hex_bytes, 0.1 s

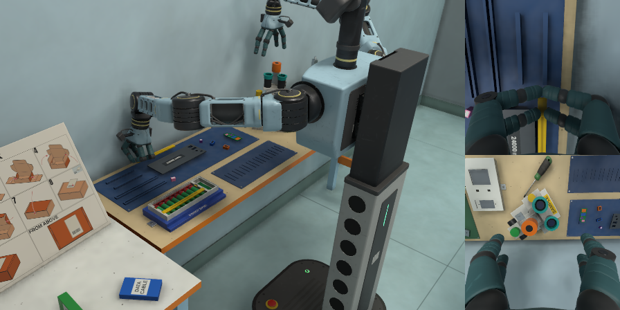R 167 584 1815, 0 100 0, -66 0 -75, 112, tips 19 -66 131, 19 66 131, -19 66 131, -19 -66 131. L -302 872 1403, -13 98 -14, -75 0 66, 0, tips 18 7 108, 19 -7 108, -19 -10 109, -19 10 109. Base. Camera 901, 2 51 86, 100 -3 0

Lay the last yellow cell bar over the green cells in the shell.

80080080080080080000080080080080080080080080080080080080080B7FC7E0800800800FFD800800800800800800800800800800800800800800800
